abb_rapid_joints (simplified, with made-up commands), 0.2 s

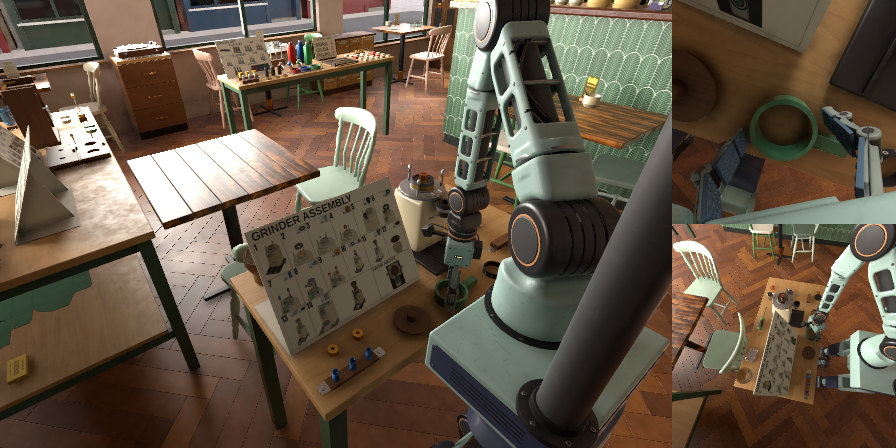R joints 31 44 0 137 -20 -1 -48, 285 -153 22, -1 1 -100, 60 -80 -1, 107. Torso joints 422. Base. Camera -136 486 734, 68 -46 -57, -58 -82 -3
MoveAbsJ [30.6,43.8,-0.3,137.5,-20.1,-0.7,-47.5], v10, fine, tool0;
g_MoveTo 107.4;
Set_torso [422.0];
Set_base [0.0,0.0,0.0];

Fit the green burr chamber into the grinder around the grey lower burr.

MoveAbsJ [29.5,43.8,-1.1,137.6,-19.8,-1.1,-47.2], v30, fine, tool0;
g_MoveTo 73.3;
Set_base [0.0,0.1,0.0];
